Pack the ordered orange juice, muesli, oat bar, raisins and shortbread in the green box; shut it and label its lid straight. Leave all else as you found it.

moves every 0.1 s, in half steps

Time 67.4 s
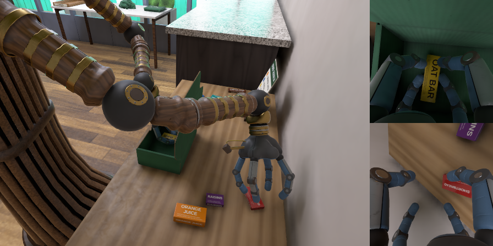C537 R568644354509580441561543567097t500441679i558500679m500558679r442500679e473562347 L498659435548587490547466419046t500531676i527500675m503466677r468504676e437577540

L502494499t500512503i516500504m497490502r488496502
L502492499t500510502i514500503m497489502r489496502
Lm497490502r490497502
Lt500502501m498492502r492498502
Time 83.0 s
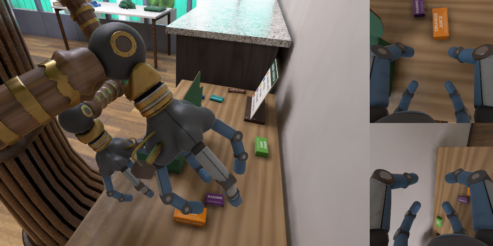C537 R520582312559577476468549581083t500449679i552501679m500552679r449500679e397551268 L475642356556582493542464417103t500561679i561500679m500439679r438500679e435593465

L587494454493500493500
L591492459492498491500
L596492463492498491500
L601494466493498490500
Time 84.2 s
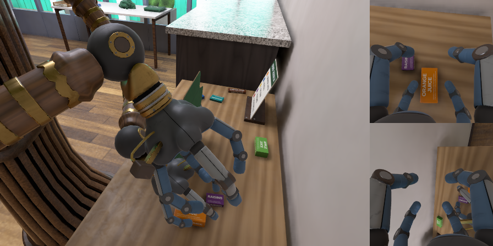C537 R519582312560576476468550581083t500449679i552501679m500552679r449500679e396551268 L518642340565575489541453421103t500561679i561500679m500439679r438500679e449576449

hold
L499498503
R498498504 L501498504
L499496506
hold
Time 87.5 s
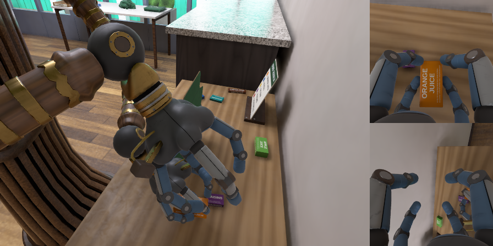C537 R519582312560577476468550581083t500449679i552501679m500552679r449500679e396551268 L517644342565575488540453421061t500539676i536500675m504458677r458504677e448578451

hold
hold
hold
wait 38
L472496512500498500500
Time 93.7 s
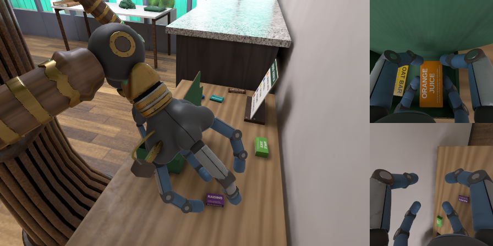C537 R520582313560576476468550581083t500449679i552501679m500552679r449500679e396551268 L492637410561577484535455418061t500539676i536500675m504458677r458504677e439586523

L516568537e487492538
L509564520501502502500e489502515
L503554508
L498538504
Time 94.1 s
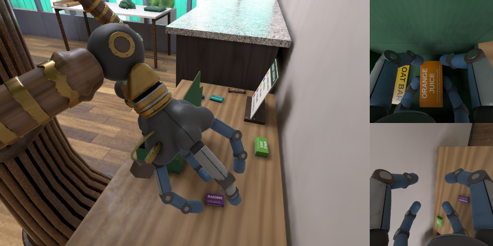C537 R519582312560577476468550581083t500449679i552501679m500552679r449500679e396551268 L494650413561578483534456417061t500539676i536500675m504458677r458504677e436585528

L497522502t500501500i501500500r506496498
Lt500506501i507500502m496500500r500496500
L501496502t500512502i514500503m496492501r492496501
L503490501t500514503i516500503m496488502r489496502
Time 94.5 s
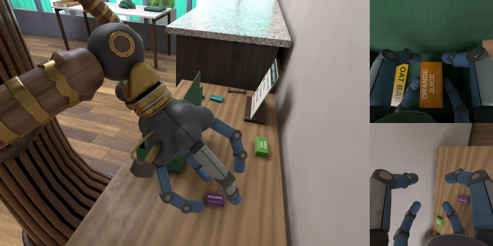C537 R519582312560576476468550581083t500449679i552501679m500552679r449500679e396551268 L494652413561578483534456417074t500547678i545500677m501453678r453502678e436586527

L501490502t500510502i512500502m497489502r490497502
Lm499493501r493499501
L498498501m500498500r498500500
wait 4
L497500502
hold
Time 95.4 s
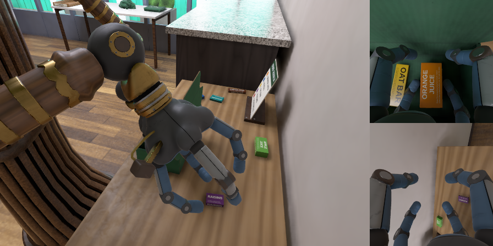C537 R519582312560577476468550581083t500449679i552501679m500552679r449500679e396551268 L494651413560578483534456417089t500554679i554500679m500445679r446500679e436585527

hold
R499504506504506499500t500498500i501499500m500502500r498500500 L498476504e502498503
R502510510510514498500t500497500i502499500m500503500r497500500 L498452511e506492508
R506516515517520496500i502500500r497500500 L498438526503498501500e510484518
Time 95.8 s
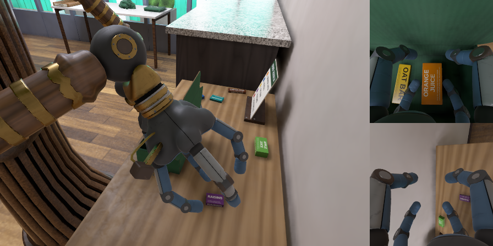C537 R520583313559577477473546584086t500447679i553500679m500553679r448500679e397554270 L494646414560578483534456417089t500554679i554500679m500445679r446500679e437584529

R507518517521524495500m500501500 L497432541506496501500e531462527
R505518518523526494500 L496438561506496501500e541442545
R505520518520526494500 L493450578507496500500
R507520517520526494500 L493462592507494500500
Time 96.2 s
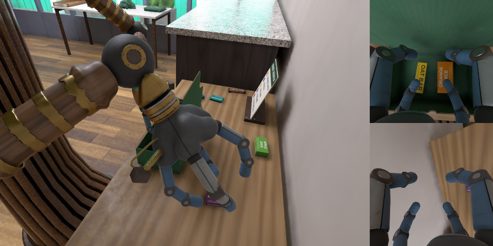C537 R522588317558578478492532594089t500446679i554500679m500554679r446500679e399565277 L493633427561579488536460416089t500554679i554500679m500445679r446500679e442574539

R508520519521526495500 L495472598507492500500e482464566
R508520519521528495500 L495480601510492500500e477466565
R508520519523528494500 L496486603511492502500e476462563
R510520518521526495500 L499490603513492501500e476458563
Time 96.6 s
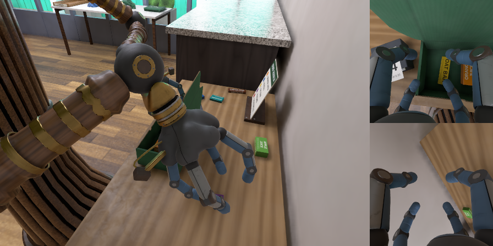C537 R524593321557580480514515598089t500446679i554500679m500554679r446500679e401575285 L492628449561579496541465416089t500554679i554500679m500445679r446500679e437566554

R510520518521526495500 L499490603514492500500e478456559
R508522519521528495500 L499490603514494500500e475454559
R508522519521528495500 L497492602514496500500e473452555
R509520520521528495500 L495496601514498500500e468448556
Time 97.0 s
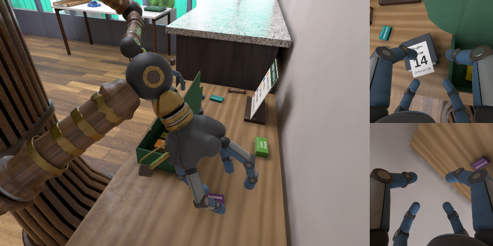C537 R527599324555581482535497594089t500446679i554500679m500554679r446500679e402583295 L492626472561579507544474414089t500554679i554500679m500445679r446500679e430555568

R511520519521528495500 L493498602513500498500e464444557
R510522518519528496500 L491500603512500499500e457442557
R508522519519528496500 L490502602509500499500e448442555
R510522518519528496500 L490502597507502500500e443440554
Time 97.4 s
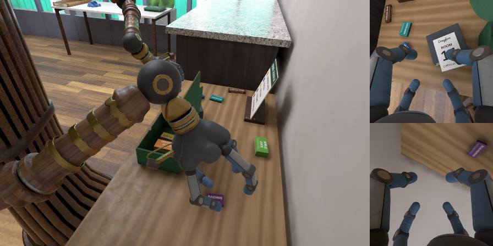C537 R529604329554583483554482582089t500446679i554500679m500554679r446500679e404590305 L491626495562577514543481412089t500554679i554500679m500445679r446500679e420542581

R511524519519528496500 L487500594
R510524518521528495500 L490496577503500501500
R508524519521528495500 L493496553
R510522518519528496500 L497498527
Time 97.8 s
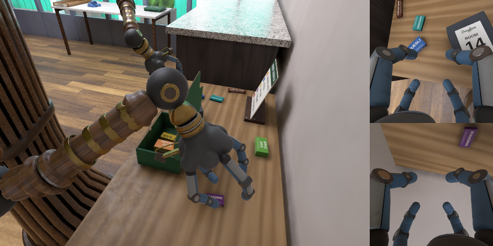C537 R532609333552584485570468564089t500446679i554500679m500554679r446500679e406596315 L489626512562577515542483411089t500554679i554500679m500445679r446500679e409530590

R510524518519528496500
R508526519519530496500
R508524519519530496500
R508524519519528496500
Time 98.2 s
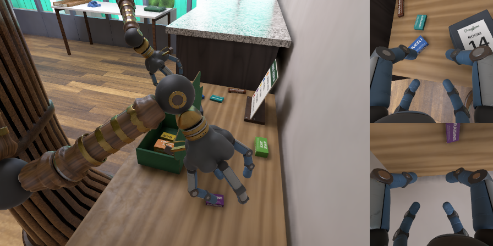C537 R535615337551585487581458541089t500446679i554500679m500554679r446500679e407600324 L489626513562577515543483411089t500554679i554500679m500445679r446500679e409529590

R508524519518528497500
R505526518519530499500
R506526520520530498500
R508526519519528496500e505506521
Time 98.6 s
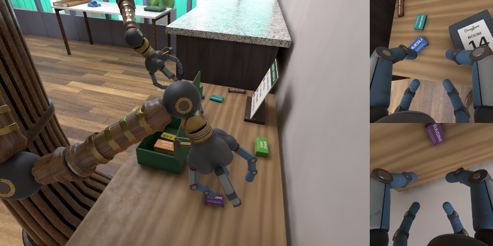C537 R537621342549586488587453514089t500446679i554500679m500554679r446500679e409603331 L489626513562577515543483411089t500554679i554500679m500445679r446500679e409529590

R506526520519528496500
R505526518518530497500
R505526518518530497500
R504526519519528499500 L497498499
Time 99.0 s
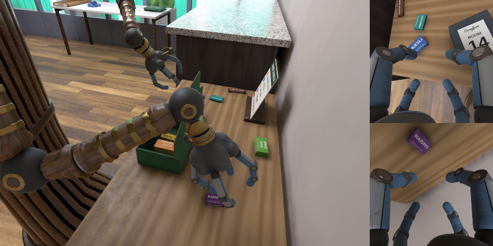C537 R538628347548587490586451487089t500446679i554500679m500554679r446500679e409604337 L489626513562577515543483411089t500554679i554500679m500445679r446500679e409529590

R504526519519528499500
R504528519518530497500
R504528519518530497500
R504526517519530499500
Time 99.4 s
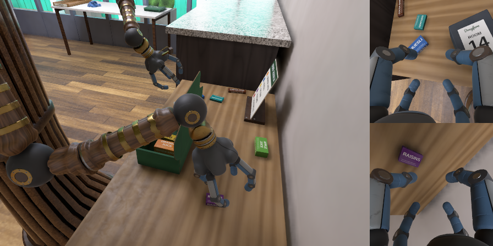C537 R540634351546588491580454460089t500446679i554500679m500554679r446500679e410605342 L489626513562577515543483411089t500554679i554500679m500445679r446500679e409529590

R501528516519530499500
R500528517519530499500
R499528516517530500500
R501526512516528499500e503500505
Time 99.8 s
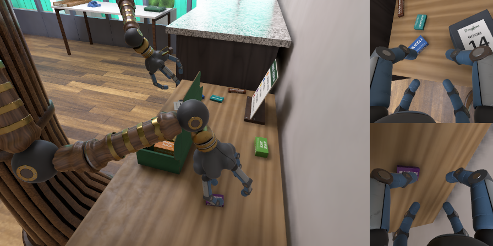C537 R540640355544589493569461439089t500446679i554500679m500554679r446500679e410606345 L489626513562577515543483411089t500554679i554500679m500445679r446500679e409529590

R500524510516528499500
R498518504513522498500
R498510501509514499500
R499506498
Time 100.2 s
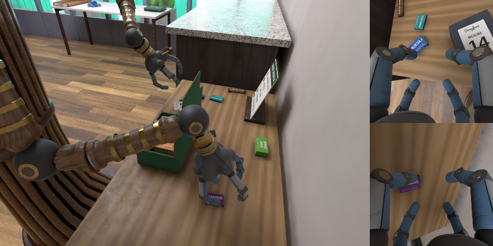C537 R541645357544590494555469422089t500446679i554500679m500554679r446500679e409607347 L489626513562577515543483411089t500554679i554500679m500445679r446500679e409529590

R497502499
hold
hold
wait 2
R498498497 L499498496
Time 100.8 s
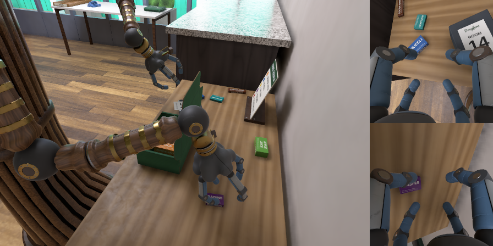C537 R541646357544590495555469422089t500446679i554500679m500554679r446500679e409607347 L489626513562577515543483411089t500554679i554500679m500445679r446500679e409529590

R499500496 L498496494
R499500496
hold
hold
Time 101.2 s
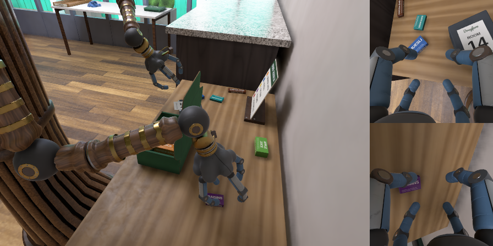C537 R541646357544590495555469422089t500446679i554500679m500554679r446500679e409607347 L489626513562577515543483411089t500554679i554500679m500445679r446500679e409529590

R496516498i499500500m500499500r501500500
R496534498t500504499i495500499m500494499r506500499
R496540498t500502500i498500500m500497500r502500500 L499500498
R496538498i497500499m500497499r503500499
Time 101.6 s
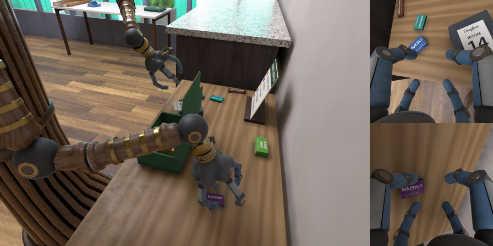C537 R540653357544590495555469422083t500448678i551500678m500551679r449500679e408607349 L489626513562577515543483411089t500554679i554500679m500445679r446500679e409530590

R496530498t500505499i493500498m500493498r507500498
R493524497t500504500i496500500m500495500r504500500
R493516497t500509500i492500501m500491501r508500501
R494510499t500510501i492500502m500491502r509500502
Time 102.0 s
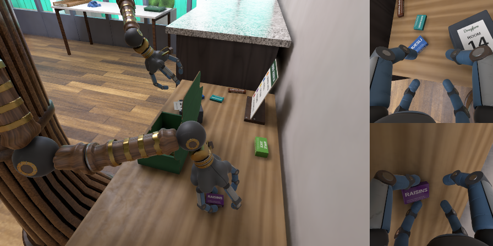C537 R539658357544590495555469422068t500456678i545500678m500544679r455500679e406608351 L489626513562577515543483411089t500554679i554500679m500445679r446500679e409530590

R496508498t500510501i490500501m500489501r511500501
R496506498t500508501i490500500m500494500r505500500
R496506498t500497500i494500499m500495499r499499499
R495506496t500501499i498500499m500497498r505498498
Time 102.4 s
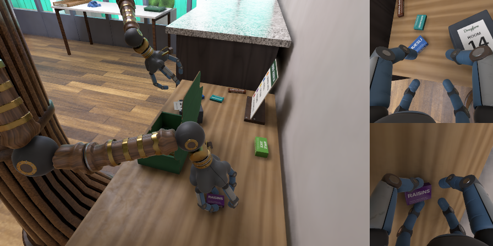C537 R539658357544590495555469422053t500463679i535500679m500536679r460503679e405608351 L489626513562577515543483411089t500554679i554500679m500445679r446500679e409530590

R495506496t500503499i496500498m500493497r510497497
R494504499t500507499i492500497m500489496r514497496
R494504499t500507498i491500496m500490496r515496495
R496502498
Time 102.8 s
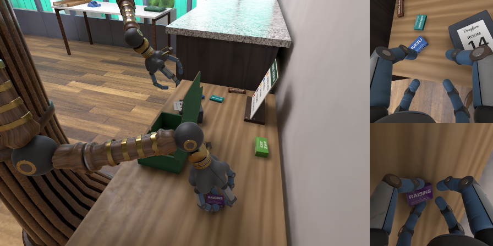C537 R538659357544590495555469422039t500466678i527500675m500525675r464506678e404609352 L489626513562577515543483411089t500554679i554500679m500445679r446500679e409530590

R498490497m500497499r512492496
R498474497r511491496
R499458498
R499450498e515494480
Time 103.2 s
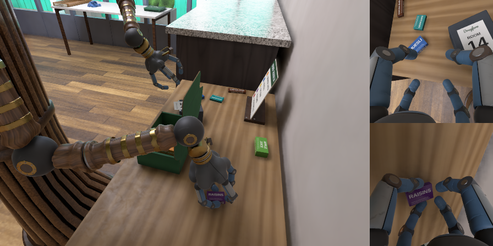C537 R538652357544590495555469422039t500464678i526500674m500523674r465506678e405609352 L489626513562577515543483411089t500554679i554500679m500445679r446500679e409530590

R499456498r509490496e516492477
R499470498
R499484498
hold
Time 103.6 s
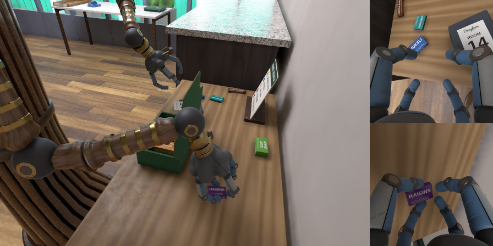C537 R538647357544590494555469422040t500464678i526500674m500523674r465505678e406608349 L489626513562577515543483411089t500554679i554500679m500445679r446500679e409530590

hold
hold
R498498472
R500500444498502497500r510490496
R500500420495502493500
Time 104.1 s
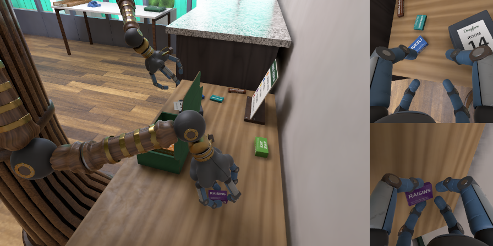C537 R538646353544590494554468422040t500464678i526500674m500523674r465505678e406608349 L489626513562577515543483411089t500554679i554500679m500445679r446500679e409530590

R501500407494502492500
R501498397493502490500
R501500400492502491500
R500500402492502491500e494498480
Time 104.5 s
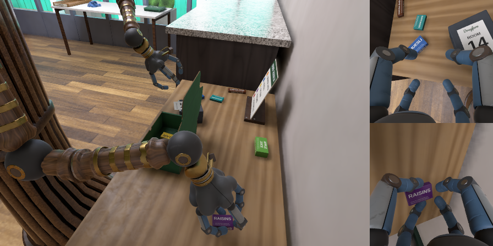C537 R539647332550586489551461423040t500463678i526500674m500523674r465504678e403608348 L489626513562577515543483411089t500554679i554500679m500445679r446500679e409530590

R501500407493500490500
R501498424495500493500
R500498451t500508497r509490497
R499498474499502498500
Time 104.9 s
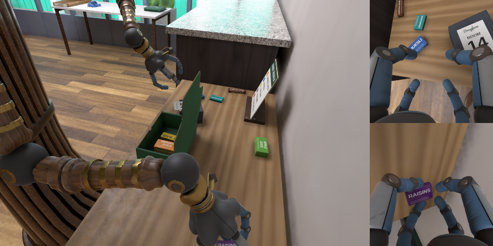C537 R540647314554583486549456425040t500463678i526500674m500523674r465504678e402608344 L489626513562577515543483411089t500554679i554500679m500445679r446500679e409530590

hold
hold
hold
hold
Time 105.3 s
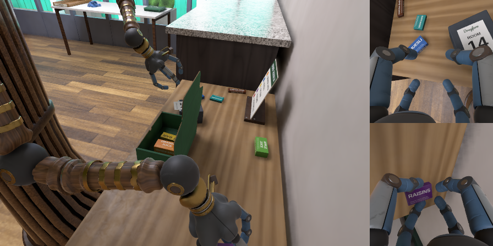C537 R540647312554583485548455425040t500464678i526500674m500523674r464503679e402608344 L489626513562577515543483411089t500554679i554500679m500445679r446500679e409530590

hold
R498500501
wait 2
R499498498
hold
B500501500
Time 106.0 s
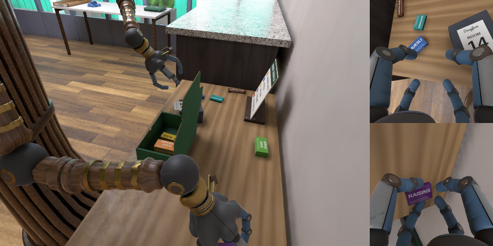C537 R540647312554583485548455425040t500464678i526500674m500523674r464503679e402608344 L489626513562577515543483411089t500554679i554500679m500445679r446500679e409530590

B497505497
B493513492
B488523487
B484532483
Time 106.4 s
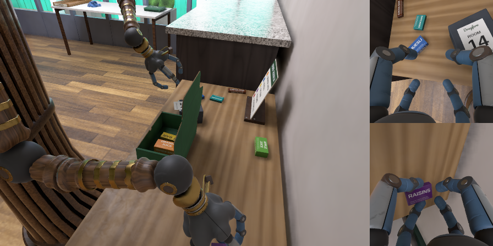C537 R535647312554583484546456423040t500464678i526500674m500523674r464503679e397608348 L488626514562577514541483410089t500554679i554500679m500445679r446500679e410530594

B480539478
B476546474
B474551471
B473555468
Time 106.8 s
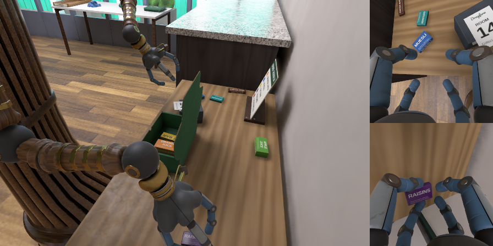C537 R514647319552583480540455420040t500464678i526500674m500523674r464503679e380608365 L483626524563577509534483407089t500554679i554500679m500445679r446500679e412530609

B472557467
B471558467
B471557467
B472555468
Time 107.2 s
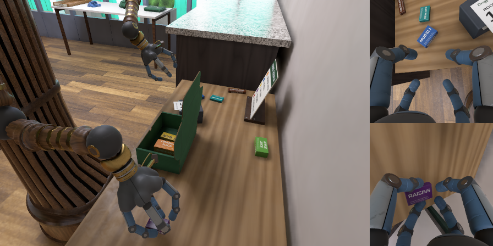C537 R489647329550583474531455416040t500464678i526500674m500523674r464503679e360608389 L479626536564577502524483404089t500554679i554500679m500445679r446500679e417530628

B474551471
B477546474
B480540477
B484532481
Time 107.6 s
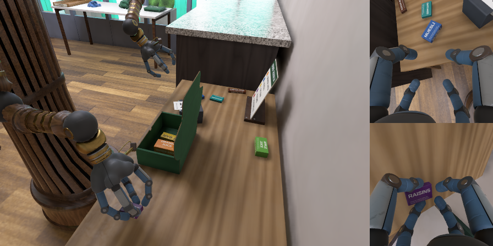C537 R469646340548583470524455414040t500464678i526500674m500523674r464503679e345608409 L477626547564577497516483403089t500554679i554500679m500445679r446500679e423530643

B488523486
B492514492
B496506497
hold
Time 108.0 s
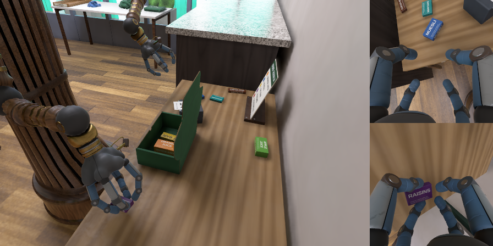C537 R462646344547583469522455413040t500464678i526500674m500523674r464503679e341608417 L476626550564577495513483402089t500554679i554500679m500445679r446500679e425530648

hold
hold
hold
hold
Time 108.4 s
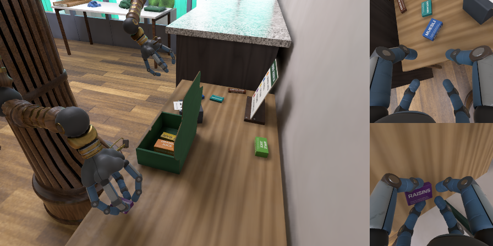C537 R462647343547583469522455413040t500464678i526500674m500523674r464503679e341608417 L476626550564577495513483402089t500554679i554500679m500445679r446500679e425530648

hold
hold
hold
R506490523 L502500496494494502500t500502500i503500500m500498500r498500500
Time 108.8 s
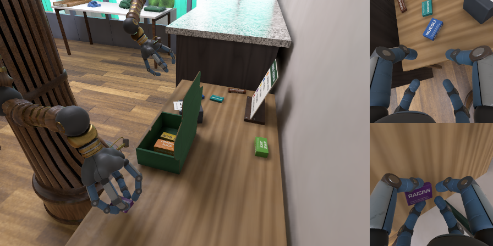C537 R462647343547583469522455413040t500464678i526500674m500523674r464503679e341608417 L476626550564577495513483402089t500554679i554500679m500445679r446500679e425530649

R514480549501498502500 L507500495487486502500t500508500i509500500m500492500r492500500
R520468571502496503500 L510502498480482502500t500512500i513500500m500488500r488500500
R525458582502498503500 L512504496475478503500
R526456587502498503500 L514504495473476504500e461540510
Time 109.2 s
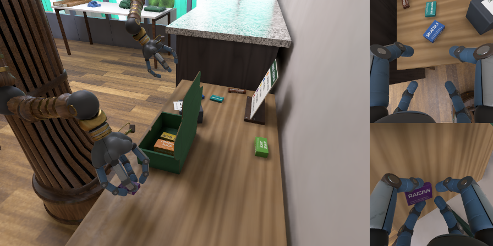C537 R467640358546584471524457413040t500464678i526500674m500523674r464503679e343608420 L479627549563577492527470408110t500565679i565500679m500436679r436500679e419535650

R527454584502496503500 L513504494473476504500e461542507
R527456584504496502500 L513502494473476504500e462540505
R528458583505496504500 L513502494475476505500r499500500e463538503
R529462584505496504500 L515502494475476505500e466538500
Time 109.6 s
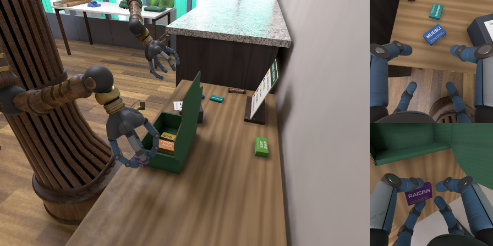C537 R473630377544586474527459413040t500464678i526500674m500523674r464503679e347607418 L482628548561578488544454423113t500566679i567500679m500434679r434500679e410544652

R533468586505494504500 L514504493473476504500e467538498
R536480587505494504500 L513504494473476504500e464540498
R536492587505496504500 L513502494473478507500e465540495
R537508589505494504500 L514500495473478507500
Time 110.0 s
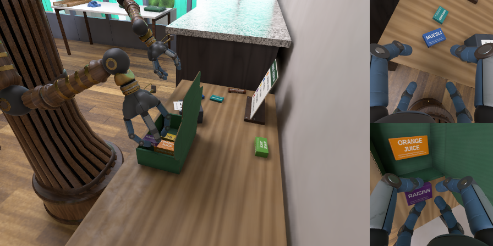C537 R481626398542588478531463413040t500464678i526500674m500523674r464503679e355604414 L486629546560578483560442444113t500566679i567500679m500434679r433500679e402553651

R539520587505494504500e539484490 L514502495475476505500
R538532583505494504500e537484494 L514504495476476507500
R535542578505494504500e536488502 L511502492476476507500
R534548576505494504500e535490505 L513502494474476508500
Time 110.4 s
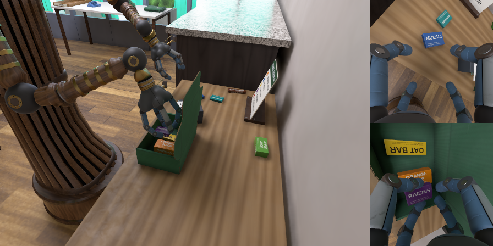C537 R490633417540590482536467413040t500464678i526500674m500523674r464503679e364601413 L490630545559578479571437469113t500566679i567500679m500434679r433500679e395561649

R531550576507492503500e533490506 L513502494474476508500
R527554567507492503500e530492508 L513502494476476507500
R520556554506494501500e524494510 L511502495476476507500
R511554534506494501500 L512502496475476510500
